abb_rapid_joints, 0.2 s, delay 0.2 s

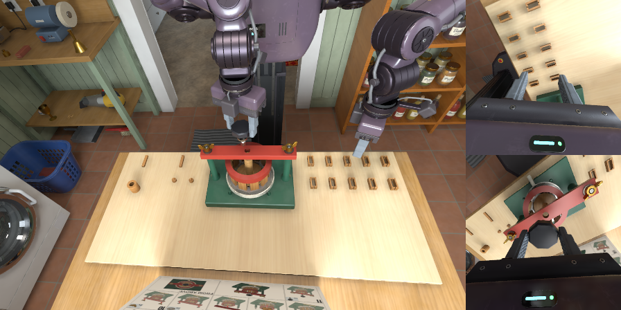R joints 133 22 -117 115 -66 32 -153, 406 -60 276, 0 -1 -100, 45 89 -1, 53. L joints 128 55 -130 125 -72 13 41, 395 242 193, 0 0 -100, 92 -40 0, 54. Torso joints 771. Base. Camera 832 -1 728, -60 -13 -79, -7 99 -11
T_ROB_R: MoveAbsJ [133.3,21.8,-116.5,114.9,-65.6,32.2,-152.6], vmax, fine, tool0;
T_ROB_R: g_MoveTo 53.2;
T_ROB_L: MoveAbsJ [128.3,54.8,-129.8,124.7,-72.1,13.2,40.9], vmax, fine, tool0;
T_ROB_L: g_MoveTo 54.1;
Set_torso [770.9];
Set_base [0.0,0.0,0.0];

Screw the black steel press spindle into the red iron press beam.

T_ROB_R: MoveAbsJ [132.6,20.4,-116.1,115.3,-64.2,31.3,-155.6], vmax, fine, tool0;
T_ROB_R: g_MoveTo 43.3;
T_ROB_L: MoveAbsJ [128.3,54.8,-129.8,124.8,-72.1,13.2,40.9], vmax, fine, tool0;
Set_base [0.0,-0.1,0.0];
